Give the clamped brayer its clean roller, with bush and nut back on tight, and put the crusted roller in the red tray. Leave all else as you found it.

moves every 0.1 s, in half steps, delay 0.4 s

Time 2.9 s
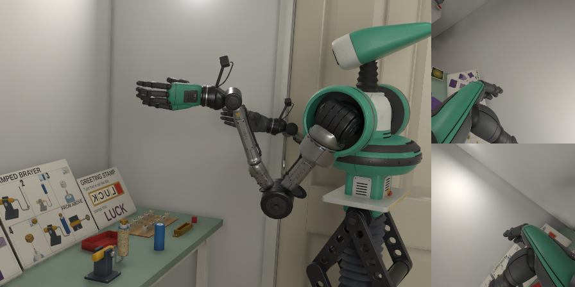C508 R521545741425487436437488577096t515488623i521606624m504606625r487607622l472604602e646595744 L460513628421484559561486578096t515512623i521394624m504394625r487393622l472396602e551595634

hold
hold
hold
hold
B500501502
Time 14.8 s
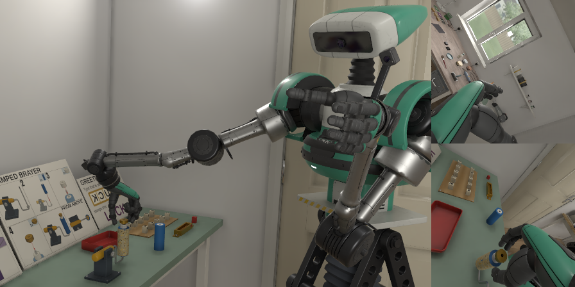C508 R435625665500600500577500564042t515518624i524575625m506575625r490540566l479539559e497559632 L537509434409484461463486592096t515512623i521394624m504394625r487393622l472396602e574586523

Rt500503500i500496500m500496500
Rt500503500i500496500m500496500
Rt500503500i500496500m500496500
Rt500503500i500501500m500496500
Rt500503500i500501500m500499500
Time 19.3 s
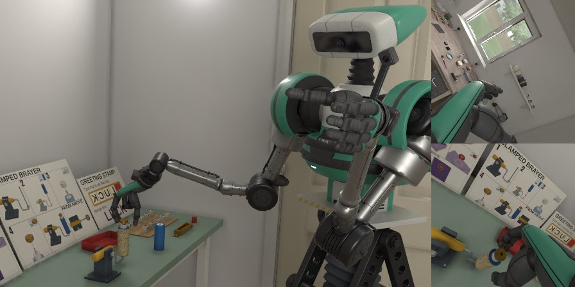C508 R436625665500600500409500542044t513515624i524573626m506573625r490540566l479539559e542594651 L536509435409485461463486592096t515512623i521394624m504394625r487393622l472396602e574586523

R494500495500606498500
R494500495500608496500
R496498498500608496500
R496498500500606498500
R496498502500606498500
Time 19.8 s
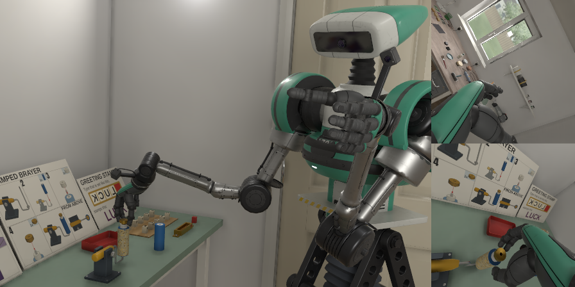C508 R436625664500600499447501585038t515520624i524573626m506573625r490540566l479539559e535594641 L537509434409484461463486592096t515512623i521394624m504394625r487393622l472396602e574586523

R496496502500594498500
R496496500500578498500
R498498502500568498500
R500498500500548498500
R502498500498522498500
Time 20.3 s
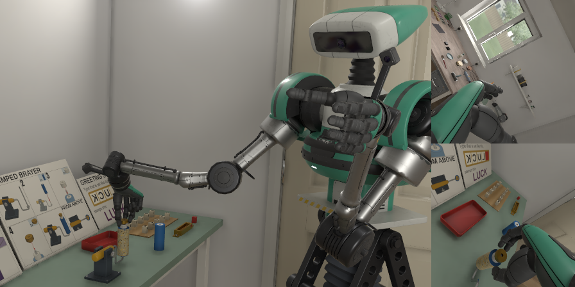C508 R435625665499600499543501590038t515521624i524573626m506573625r490540566l479539559e512579627 L537509434409484461463486592096t515512623i521394624m504394625r487393622l472396602e573586523

hold
hold
hold
hold
Rt500503500i500496500m500496500
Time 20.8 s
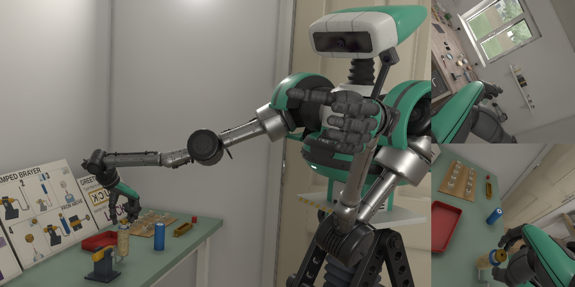C508 R435625665500600500577500564038t515521624i524573626m506573625r490540566l479539559e497559632 L537509434409484461463486592096t515512623i521394624m504394625r487393622l472396602e574586523

Rt500505500i500494500m500495500
Rt500505500i500494500m500495500
Rt500505500i500494500m500495500
Rt500504500i500494500m500495500
Rt500504500i499499500m500495500
Rt500505500i499500499m500500499
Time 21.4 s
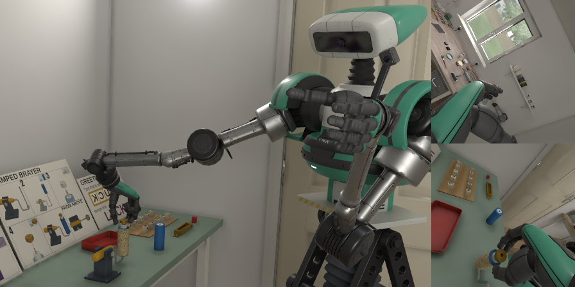C508 R435625665500600500577500564033t515523624i524570626m506570625r490540566l479539559e497559632 L537509434409484461463486592096t515512623i521394624m504394625r487393622l472396602e574586523

Rt500505500m500501499
Rt500505500
Rt500506498i500495499m500495499
Rt502519493i498487497m500488496r500500497l500500498
Rt504531486i497480494m499482493l501500497
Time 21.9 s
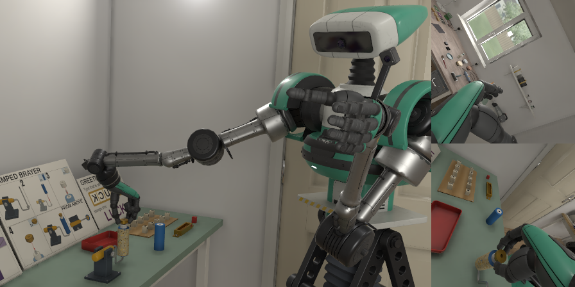C508 R435625665500600500577500564022t515529625i524566626m506565626r490540566l479539559e497559632 L537509434409484461463486592096t515512623i521394624m504394625r487393622l472396602e574586523

R500498500500494500500t504534484i497480493m499482492r500500497
R500498498502470502500t504534483i497480493m499482492r500500497l501501497
R502498498502446502500r500500497
R502498496500432500500l500500498
R502498498500418500500r500501497l500500498
R502498500502404502500e591586514
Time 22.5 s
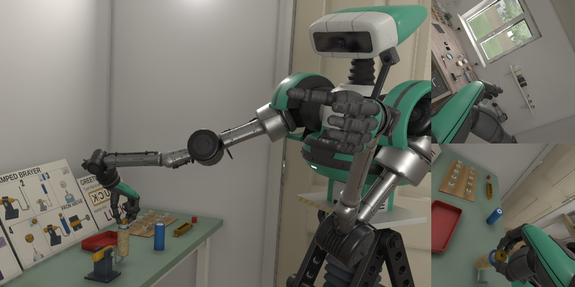C508 R435625665500600500576500565016t515533624i524565625m506564625r490540563l479539557e497560632 L537509434409484461463486592096t515512623i521394624m504394625r487393622l472396602e574586523

R502498500502394504500t494532485i497478492m501486494r500501497l500501498
R500498502500392504500t490531485m501490495l500501498
R498498502500392502500t485529485i498476491m501493496r500501498
R498496502502392502500t482529485i498475490l500501499
R498498500500392504500e567518576
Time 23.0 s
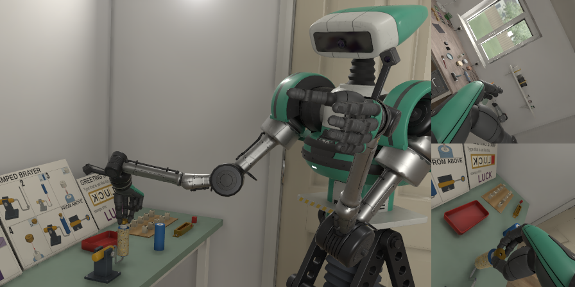C508 R436625664501600500518500598012t526536623i523566626m504559624r490541559l479540553e516583628 L537509434409484461463486592096t515512623i521394624m504394625r487393622l472396602e574586523

R502500504500398504500t490530485i496478492m501486493r500501499l500501499
R503498506500434502500t499530485i496482493m501481491
Rt506529486i495485494m500478490r500501499
Rt511528487
R504498504
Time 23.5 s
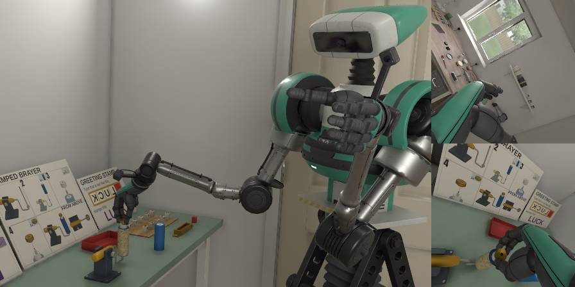C508 R436625664500600500426500567014t514536623i526564625m505565625r490542557l478541551e538594643 L537509434409484461463486592096t515512623i521394624m504394625r487393622l472396602e574586523

R503498506500496500500t513527489i496486495m499481493
R503500508500460500500t513522492i496488496m499484494
R503500508500418500500t513519493i497489496m499485494
R503502508500396500500t511518494i497489496m499487495
R501502506500392500500t508517495i497489496e477454572
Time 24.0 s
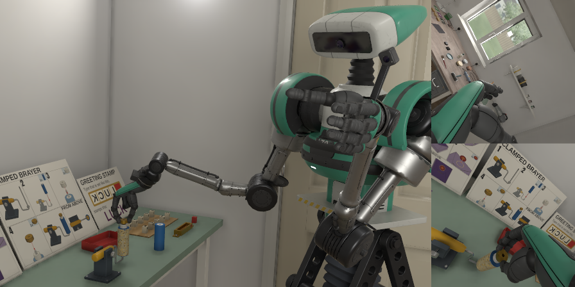C508 R436625664500600500409500542012t505537622i525561625m507567625r490543556l478542551e542594650 L537509434409485461463486592096t515512623i521394624m504394625r487393622l472396602e573586523

R500504504500390500500t505515495m501489496
R498504500498390500500
R500504500498390500500t503515495
R500504498500390500500i497490497m500492497
R500504498500406500500t504516495i497491497
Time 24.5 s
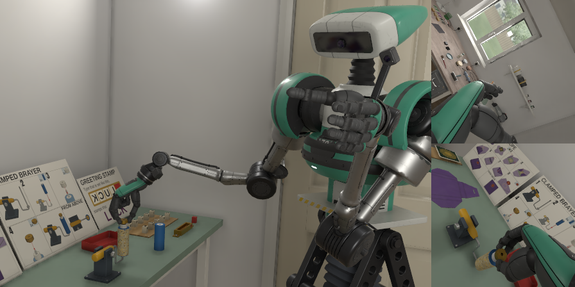C508 R436625665500600501404500470015t514535623i525565626m505565625r490543556l478542551e541587666 L537509435409484461463486592096t515512623i521394624m504394625r487393622l472396602e574586523

R500502500500426500500
R500502500500436500500i498493498
R500502500502448500500t502517495m501494498
R502500498502472498500t501517495m501495498
R502500498500490498500
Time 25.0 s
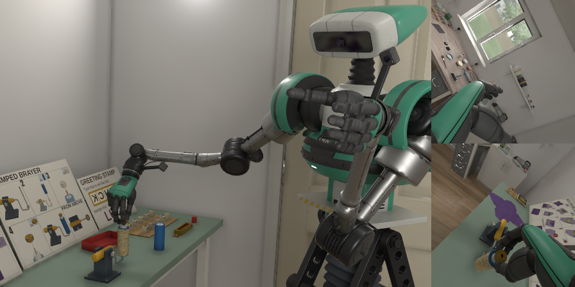C508 R435625665500600500472500404016t515531624i524562625m505563625r490543556l478542551e518570670 L537509435409484461463486592096t515512623i521394624m504394625r487393622l472396602e574586523

hold
hold
Rt500517494
R502502498500504498500t500510497i499495499m500497499
R504502498500506498500t500502500i500499500m500499500
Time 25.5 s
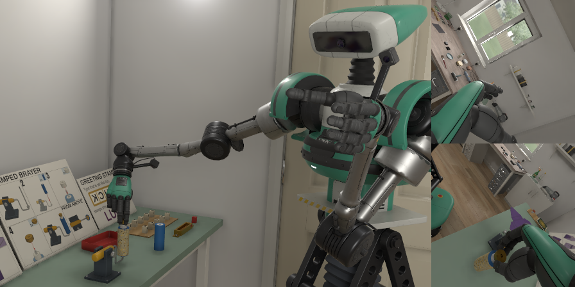C508 R435625665500600500509500400017t517531624i524563625m506562625r490543556l478542551e505558663 L537509434409484461463486592096t515512623i521394624m504394625r487393622l472396602e574586523

R504502498500512498500t500499500i500501500m500501500
R504502500500526498500t501499500i500502500m500502500
R504502500500546498500t501499500i500503500m500503500
R504502500500568498500t501499500i500503500m500503500
R504500500498584500500t500494499i500505500m500506500r500499502l500499502e596570531
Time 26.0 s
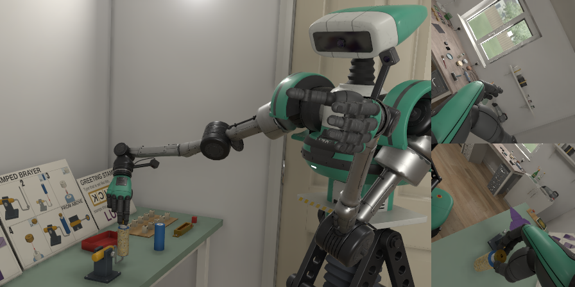C508 R435625665500600500508500400018t516531625i524564625m505562625r490543556l478542551e505559663 L537509434409484461463486592096t515512623i521394624m504394625r487393622l472396602e574586523

R504498500498596500500t499494499r500499504l500499503
R502498502498604500500t499496499m501503500r500497505l501498506
R500498500498608500500t499499500r500499506l501499503e583554488
R500500498498608500500
R500500498500606498500r500500504l500500502
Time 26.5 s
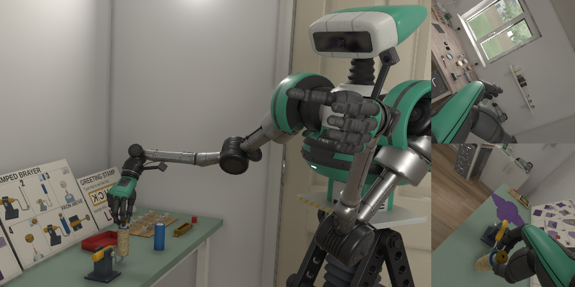C508 R436625665501600501468501405024t516527625i524567625m505566625r490543556l478542551e523573671 L537509434409484461463486592096t515512623i521394624m504394625r487393622l472396602e574586523

R498498498500606498500e522544436
R498498496500606498500r500500502
R496500496500608498500l500500502
R496500498502608496500
R496500496502606496500
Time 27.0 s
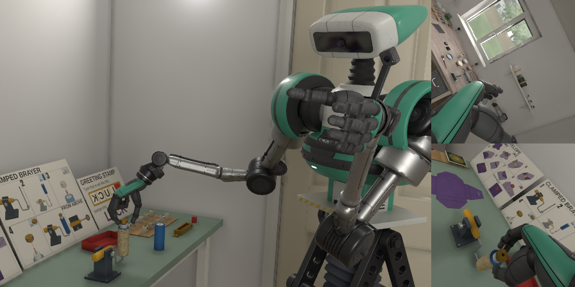C508 R436625664501600499401501483033t515523624i524570625m506570625r490540564l479540556e542586667 L537509434409484461463486592096t515512623i521394624m504394625r487393622l472396602e574586523

R496498496502606496500l500499501
R494498497502606496500e420472432
R494498497500606496500l501499501
R496498498500608496500
R496498498501608494500
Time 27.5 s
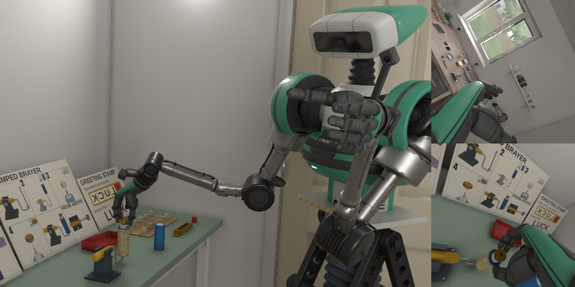C508 R436625665499600499433501575033t515523624i524570625m506570625r490540566l478540559e537593645 L537509434409484461463486592096t515512623i521394624m504394625r487393622l472396602e573586523

R496496500501602494500
R498494498500566496500
hold
hold
R502496498
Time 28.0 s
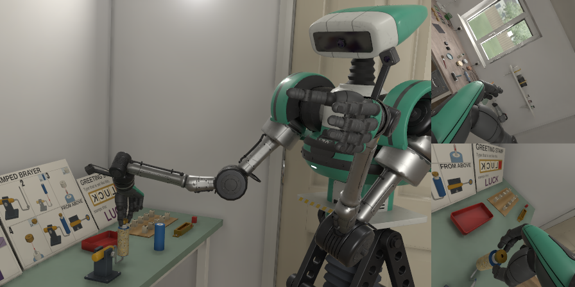C508 R435625665499600499528501596033t515523624i524570625m506570625r490540566l479539560e514581630 L537509434409484461463486592096t515512623i521394624m504394625r487393622l472396602e574586523

R500498498500500500500
hold
hold
hold
hold
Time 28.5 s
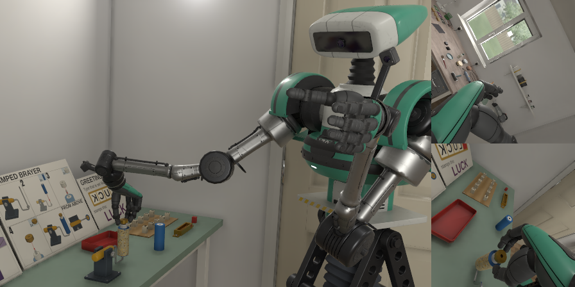C508 R435625665500600500555500584033t515523624i524570625m506570625r490540566l479539560e506573629 L537509434409484461463486592096t515512623i521394624m504394625r487393622l472396602e574586523

R502498500t500505500i500495500m500496500
hold
Ri500495500m500496500
Rt500504500i500495500m500496500
Rt500504500i500495500m500496500
